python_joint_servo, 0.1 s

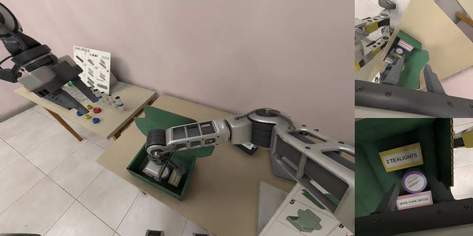R joints 68 2 -102 96 -113 80 29, 304 71 47, 0 0 -100, -93 36 0, 67. L joints 94 74 -76 109 -67 93 -50, 383 284 320, 0 -35 -94, 100 1 0, 44. Torso joints 470. Base. Head 3 46. Camera 121 4 545, 70 4 -72, 5 -100 0
right.servo_j([1.195, 0.030, -1.778, 1.672, -1.975, 1.405, 0.513])
right.gripper.move(0.067)
left.servo_j([1.638, 1.296, -1.335, 1.911, -1.167, 1.631, -0.880])
left.gripper.move(0.044)
torso.move(0.470)
base.move(0.000, 0.000, 0.000)
head.move(0.051, 0.799)

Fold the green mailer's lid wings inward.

right.servo_j([1.269, 0.044, -1.704, 1.758, -1.898, 1.483, 0.546])
